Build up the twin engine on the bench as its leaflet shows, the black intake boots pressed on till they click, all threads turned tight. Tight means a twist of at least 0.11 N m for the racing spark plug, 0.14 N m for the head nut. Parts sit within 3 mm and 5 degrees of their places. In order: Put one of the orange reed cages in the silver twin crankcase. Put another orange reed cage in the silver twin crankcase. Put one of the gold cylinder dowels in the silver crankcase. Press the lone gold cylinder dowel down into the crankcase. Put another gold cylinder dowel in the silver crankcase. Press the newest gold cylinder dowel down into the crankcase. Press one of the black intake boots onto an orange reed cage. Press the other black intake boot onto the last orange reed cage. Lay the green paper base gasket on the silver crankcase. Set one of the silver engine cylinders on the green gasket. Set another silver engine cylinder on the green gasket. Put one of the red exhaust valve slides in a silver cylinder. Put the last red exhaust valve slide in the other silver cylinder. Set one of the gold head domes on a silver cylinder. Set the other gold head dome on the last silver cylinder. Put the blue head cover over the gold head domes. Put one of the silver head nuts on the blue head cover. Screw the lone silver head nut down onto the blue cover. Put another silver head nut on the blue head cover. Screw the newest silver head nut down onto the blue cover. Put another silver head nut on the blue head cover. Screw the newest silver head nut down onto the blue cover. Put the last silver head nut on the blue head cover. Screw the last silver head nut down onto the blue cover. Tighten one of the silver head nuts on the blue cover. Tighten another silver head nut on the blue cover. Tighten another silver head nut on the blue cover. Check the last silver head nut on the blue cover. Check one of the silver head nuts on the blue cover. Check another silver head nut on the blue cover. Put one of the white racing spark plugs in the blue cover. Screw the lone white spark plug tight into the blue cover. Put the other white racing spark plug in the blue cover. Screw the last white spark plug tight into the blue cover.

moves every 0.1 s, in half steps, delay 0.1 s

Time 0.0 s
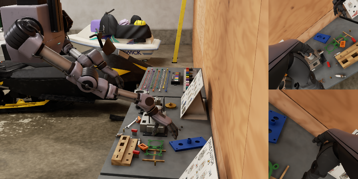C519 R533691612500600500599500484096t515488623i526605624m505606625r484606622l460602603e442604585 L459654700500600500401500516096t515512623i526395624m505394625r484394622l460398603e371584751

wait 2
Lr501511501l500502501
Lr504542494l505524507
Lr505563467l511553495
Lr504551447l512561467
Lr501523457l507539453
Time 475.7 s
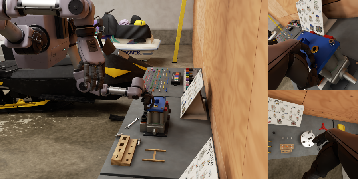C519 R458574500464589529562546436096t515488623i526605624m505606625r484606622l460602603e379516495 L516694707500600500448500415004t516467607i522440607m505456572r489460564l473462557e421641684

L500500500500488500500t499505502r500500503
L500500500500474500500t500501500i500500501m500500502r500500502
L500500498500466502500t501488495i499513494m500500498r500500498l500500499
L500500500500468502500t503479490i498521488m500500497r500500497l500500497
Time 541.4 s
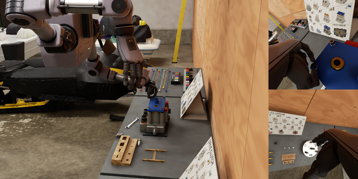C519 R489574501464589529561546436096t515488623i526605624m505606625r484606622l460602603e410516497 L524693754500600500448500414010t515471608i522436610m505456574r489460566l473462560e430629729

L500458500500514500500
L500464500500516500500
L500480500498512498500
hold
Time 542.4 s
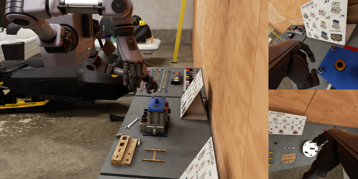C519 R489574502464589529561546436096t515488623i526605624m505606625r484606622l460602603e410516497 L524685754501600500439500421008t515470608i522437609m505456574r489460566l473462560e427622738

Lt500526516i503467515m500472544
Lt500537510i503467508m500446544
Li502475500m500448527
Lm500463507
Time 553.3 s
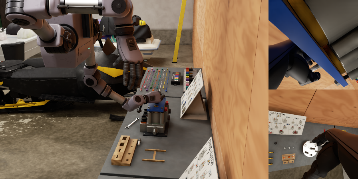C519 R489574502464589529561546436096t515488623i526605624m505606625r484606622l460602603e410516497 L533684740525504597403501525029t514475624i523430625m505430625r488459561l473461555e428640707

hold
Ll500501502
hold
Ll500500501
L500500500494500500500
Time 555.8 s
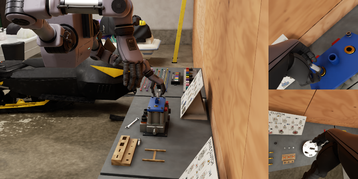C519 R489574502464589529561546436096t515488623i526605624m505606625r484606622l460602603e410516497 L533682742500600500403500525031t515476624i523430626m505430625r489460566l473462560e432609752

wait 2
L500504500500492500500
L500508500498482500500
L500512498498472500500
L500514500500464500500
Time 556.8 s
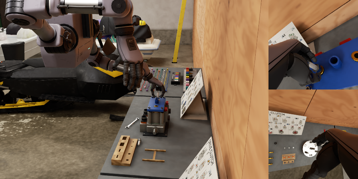C519 R489574502464589529561546436096t515488623i526605624m505606625r484606622l460602603e410516497 L533686742500600500401500488029t515476624i522431626m505431625r489460566l473462560e429620741

L500506500500488500500t500495500i499507499m500505500
Lt500496500i499507499m500505500
Lt500496500i500502500m500505500
L498500500500506500500t500501500m500505500
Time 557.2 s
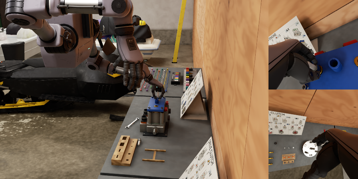C519 R489574502464589529561546436096t515488623i526605624m505606625r484606622l460602603e410516497 L533687741500600500402500480019t515471625i522438626m505436625r489460566l473462560e429622739

L498500500500536500500t500499500i500503500m500501500
L498502500502570500500t500493498i500506498m500502498r500500499l500500499
L498502502500584500500t501487496i499508497m500505497r500500497l500500497
L498500502500586502500t501485495i499509497m500506497
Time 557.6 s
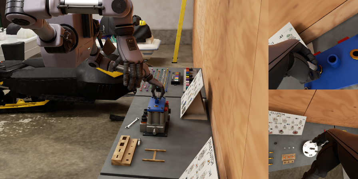C519 R489574502464589529561546436096t515488623i526605624m505606625r484606622l460602603e410516497 L533687741500600500400500506017t516470625i522438626m505439625r489460566l473462560e430617744

L500498502500584502500r500500497
L500498502500588500500t500487496r500500497l500500498
L500498502498594500500i499510497m500506498l500500498
L502498502498600500500r500500497l500500498
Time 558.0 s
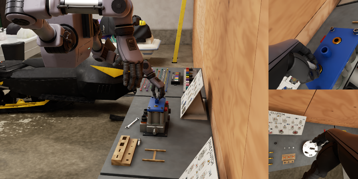C519 R489574502464589529561546436096t515488623i526605624m505606625r484606622l460602603e410516497 L533688742499600501423499564014t516468624i522438626m505439625r489459562l473462557e441611750

L502498502500606500500t500489497i499509497l500500498
L502498502500608500500t500495499i500504499m500503499r500500499l500500499
L502498502500608502500t501500500i500499500m500499500r500500502l500500501
L502496500500582502500t500501500r500500502
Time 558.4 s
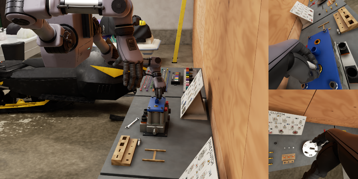C519 R489574501464589529561546436096t515488623i526605624m505606625r484606622l460602603e410516497 L533688742501600501487500599015t516468624i522438626m505439625r489460559l473462554e462615739

L500496498500546502500i500499500m500499500
L500500500500486502500t499501500m500499500
L502502500502428500500t499501500i500498500m500498500
L498500502502396500500t499503500i500496500m500496500
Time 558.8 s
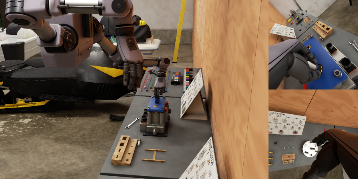C519 R489574501465589529561546436096t515488623i526605624m505606625r484606622l460602603e410516497 L533687742500600500517500598019t517471624i522436626m505437625r489459561l473462555e473615733

L498498500500386500500
L500498498498390498500t500501499i500498499
L500500498498398498500l500500501
L500500498498406498500t499500500i500499500m500499500r500500503l500500502
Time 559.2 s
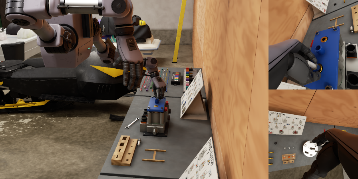C519 R489574502465589529561546436096t515488623i526605624m505606625r484606622l460602603e410516497 L533687742499600502443498582025t516473624i522433626m505433625r489459561l473462555e448612747

L502498498498410496500t499501501i500499500r500500504l500500503
L500498496500412496500
L500498496500414496500t500501500r500500502l500500502
L502498496500412496500
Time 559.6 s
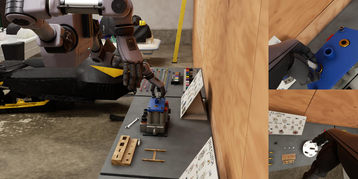C519 R489574502465589529561546436096t515488623i526605624m505606625r484606622l460602603e410516497 L533687742499600500402499522026t515474624i522432625m505433625r489460565l473462558e432615746

L502500498502408498500i500501500
L502500500502398500500r500500501
L502500500502388500500
L502500500502384500500
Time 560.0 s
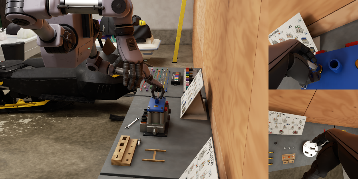C519 R489574502464589529561546436096t515488623i526605624m505606625r484606622l460602603e410516497 L533687742499600499407499463027t515474624i522432625m505433625r489460566l473462559e429625735

L502500498502384500500
L502498500502386500500
L502498500502386502500
L502498500502382502500
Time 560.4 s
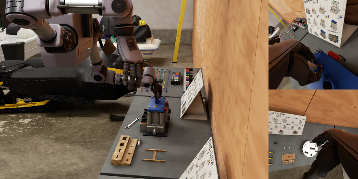C519 R489574501464589529561546436096t515488623i526605624m505606625r484606622l460602603e410516497 L533687742501600499465499406026t515474624i522432625m505433625r489460566l473462559e441636716

L502498498502382502500t500499500i500502500m500502500
L500498498502386502500t500496500i500505500m500505500
L500498500500394502500
L500498500500428502500t500496500i500505500m500505500
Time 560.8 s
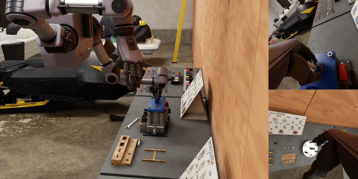C519 R489574502464589529561546436096t515488623i526605624m505606625r484606622l460602603e410516497 L533687742501600500546499411023t515473624i522434625m505434625r489460566l473462559e463634706

L500498500500476504500t500499500i500505500m500505500
L498500500500540502500t500501500i499505500m500505500
L500500500500590500500i500500499m500505500
L498502498500610500500t500495499i500503499m500501499
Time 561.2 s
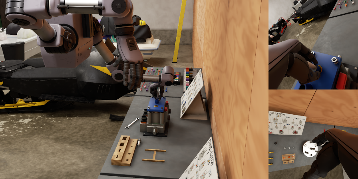C519 R489574502465589529561546436096t515488623i526605624m505606625r484606622l460602603e410516497 L533687742500600500562500421017t515472624i522439626m505440626r489460566l473462559e469632705

L502500500500614500500t501490498i500505498m500502498r500500497l500500498
L502500500500614498500t501485496i499509497m500504497
L502498500500614498500r500500497l500500497
L502498500500614498500i499509497m500505498r500500497
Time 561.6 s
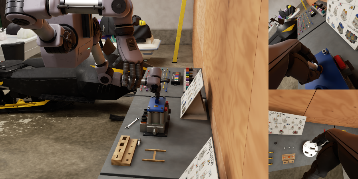C519 R489574501464589529561546436096t515488623i526605624m505606625r484606622l460602603e410516497 L533687742499600500485500401014t515469624i522439625m505442624r489460564l473462558e447637711

L502498500500612498500r500500497l500500498
L500498500500612498500t502488497r500500497l500500498
L500498498498612500500r500500497l500500498
L500498498498604500500
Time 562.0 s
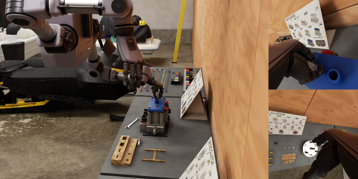C519 R489574502464589529561546436096t515488623i526605624m505606625r484606622l460602603e410516497 L533687742500600501411500455013t514468624i522438625m505442625r489460560l473462555e430625735

L500498498498596498500i499511497r500499497l500499498
L500500500496592500500
L500500500498588502500
L498500500498584502500t503489497r500499499l500499498
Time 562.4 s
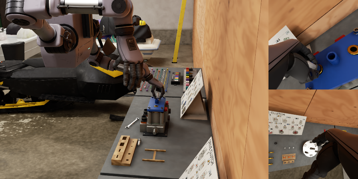C519 R489574502465589529561546436096t515488623i526605624m505606625r484606622l460602603e410516497 L533687742500600501401500516013t514468624i522438626m505442625r488459557l473462553e431616746

L498500500498586502500
L498500500498590500500
L498500500498594500500
L498500500500604502500
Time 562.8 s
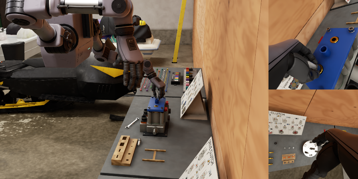C519 R489574502464589529561546436096t515488623i526605624m505606625r484606622l460602603e410516497 L534687742500600501430500572013t515469624i522438626m505442624r488458556l472461551e443611749

L498500500500612502500t501494498i500505498m500502499
L498500502500614502500t499500500i500501500m500501500
L498498500500594502500t500501500i500499500m500499500
L496498498500556502500
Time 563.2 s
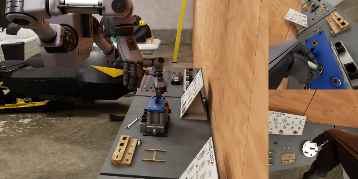C519 R489574501464589529561546436096t515488623i526605624m505606625r484606622l460602603e410516497 L534687742501600500502500600014t515469624i522437626m505441625r488458556l472461551e467615736

L496500500502522502500t500501500i500499500m500499500
Lm500498500
Lt500504500i500495500m500494500r500500501
Lt500506500m500490500r500501505l500501504
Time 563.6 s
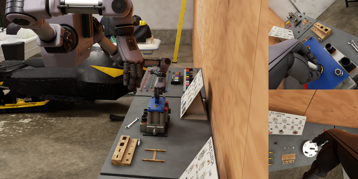C519 R489574502464589529561546436096t515488623i526605624m505606625r484606622l460602603e410516497 L533687741500600499528501596018t515471624i522436626m505440625r488458556l472461551e476614730

Lt500504500i500496499m500490500l501502505
Lt500501500m500496500r500501505l500501506
Lt500498500m500499501r500501505l500501505
hold
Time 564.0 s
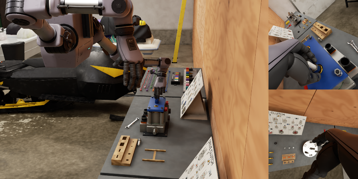C519 R489574502465589529561546436096t515488623i526605624m505606625r484606622l460602603e410516497 L533687742500600500527500596029t515476624i522432625m505431624r488459561l473462556e476614730

L500502500500492500500i500501500m500500501r500501503
L500504502502454500500
L498504502502412500500r500500501
L496502502500390500500
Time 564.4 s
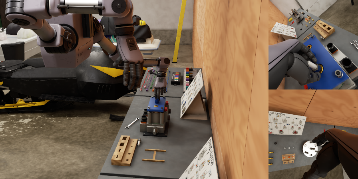C519 R489574501465589529561546436096t515488623i526605624m505606625r484606622l460602603e410516497 L534687742500600500514500599027t515474624i522432625m505432625r489460565l473463559e472615733

L500498498498386498500
L500498496498392498500
L498500498498400498500
L500500498500408496500
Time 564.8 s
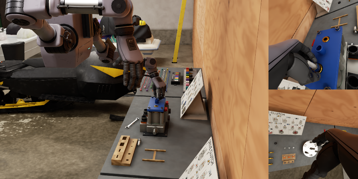C519 R489574502465589529561546436096t515488623i526605624m505606625r484606622l460602603e410516497 L533688742498600501439498579027t515474624i522432625m505432626r489460566l473463559e447612748

L500498496500410496500
L500498496500414496500
L502498498500414496500
L504498498500410498500
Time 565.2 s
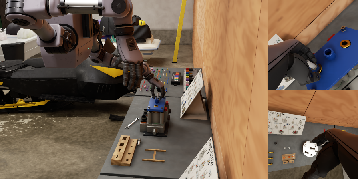C519 R489574502465589529561546436096t515488623i526605624m505606625r484606622l460602603e410516497 L533687742499600500402499518027t515474624i522432625m505432626r489460566l473463559e431616745

L502500498500404498500
L502500498502394498500
L500500498502388500500
L502500498502386500500
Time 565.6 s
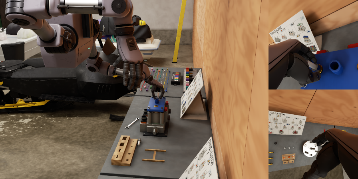C519 R489574502464589529561546436096t515488623i526605624m505606625r484606622l460602603e410516497 L533687742499600499410499457027t515474624i522432625m505432626r489460566l473463559e430626734

L504498500502384500500
L502500500502384500500
L502498500502384502500
L500498498502386502500
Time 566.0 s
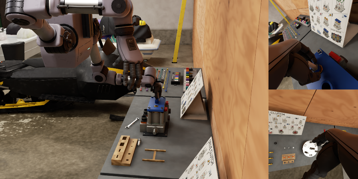C519 R489574501464589529561546436096t515488623i526605624m505606625r484606622l460602603e410516497 L533688742501600499472499404027t515474624i522432625m505432626r489460566l473463559e443636714

L502498498502382502500t500497500i500502500m500504500
L502500498500384502500t500495500i500504500m500506500
L500498500500404502500t500495500
L500496500502442502500t500495500i500504500m500506500
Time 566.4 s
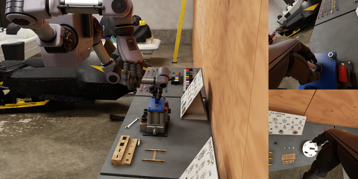C519 R489574501464589529561546436096t515488623i526605624m505606625r484606622l460602603e410516497 L533688741501600499552499415022t515472624i522434625m505435626r489460566l473463559e466633705

L500498500500494502500t500501500i500504500m500506500
L500500500500558502500i500504500m500501499
L500502500500598500500t501495498i500502499m500503498
L500502498500614500500t501487497i500503499m500504498r500500498l500499498
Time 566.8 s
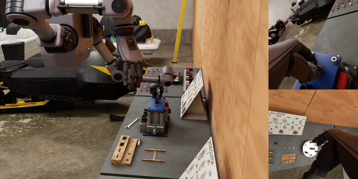C519 R489574502465589529561546436096t515488623i526605624m505606625r484606622l460602603e410516497 L533687742500600500558500419018t514471625i522438626m505439626r489460566l473463559e468632705

L500500500500614500500t501483496i500506498m500507497r500500497l500500497
L500500500500614498500t501485496i499507498
L500500502500614498500i499508498m500508497r500500497l500500498
L500498502500614498500r500500497l500500498
